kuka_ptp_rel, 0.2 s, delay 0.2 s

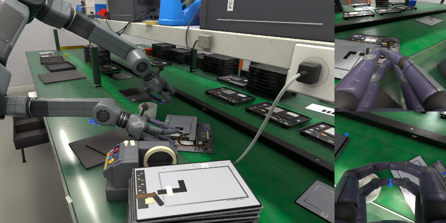R joints 130 -16 146 87 -115 -22 56, 774 -471 850, 59 -25 -77, -37 -93 2, 0, tips 22 -9 156, 22 7 155, -22 11 156, -22 -11 156. L joints 61 -20 -81 54 -117 23 -96, 506 -565 793, 24 -88 -40, -96 -26 0, 0, tips 22 -20 173, 22 -34 189, -22 -11 187, -22 11 186. Torso joints 461. Camera -264 -739 1239, 89 22 -39, 24 -97 1

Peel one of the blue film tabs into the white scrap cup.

R: PTP_REL {A1 -0.55, A2 -0.20, A3 -0.11, A4 -0.28, A5 6.47, A6 -3.26, A7 -10.29}
R: GRIP(0.2)
L: PTP_REL {A1 -0.06, A2 0.00, A3 -0.03, A4 -0.05, A5 0.03, A6 -0.06, A7 -0.07}
